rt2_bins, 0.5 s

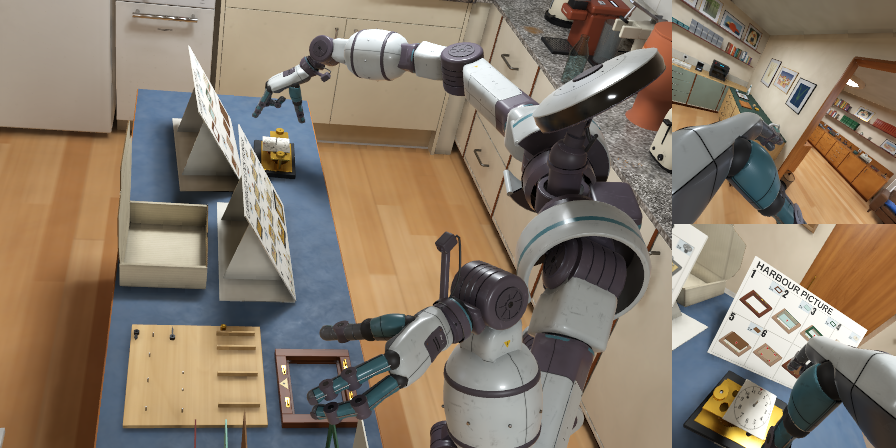R 675 -834 154, 1 1 -100, 99 13 1, 84, tips 22 -13 152, 22 129 153, 8 55 96. L 470 636 609, 90 3 -44, -2 -99 -11, 119, tips 21 14 152, 30 -130 154, 6 -130 154. Base. Camera 520 1418 1396, -3 -81 -58, -99 -7 15

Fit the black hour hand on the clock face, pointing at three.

0 132 149 147 124 119 123 106 128 138 129 128 119 129 128 127 125 128 128 128 128 128 128 0 128 128 128 128 128 128 128 128 128 128 128 128
